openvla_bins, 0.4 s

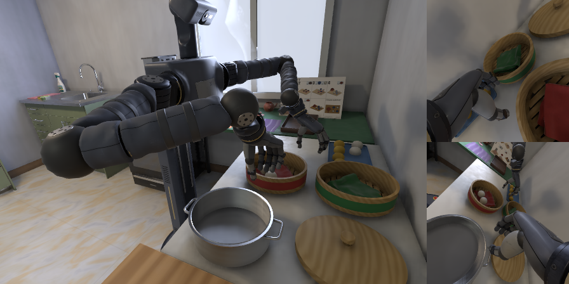R 116 75 563, 8 92 39, 62 -36 70, 35, tips 15 22 124, 21 72 125, 4 72 125, -12 73 122, -28 74 109. L 396 23 889, 8 91 40, -74 -21 64, 66, tips 15 -6 125, 21 -87 126, 4 -87 125, -13 -88 122, -27 -90 109. Base. Camera 521, -8 -92 -39

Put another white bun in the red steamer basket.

128 128 128 128 128 128 93 128 128 128 128 128 128 128 128 128 128 128 128 128 128 128 180 113 153 126 140 132 175 128 128 128 128 128 128 128 128 128 128 128 128 128 128 128 128 128 128
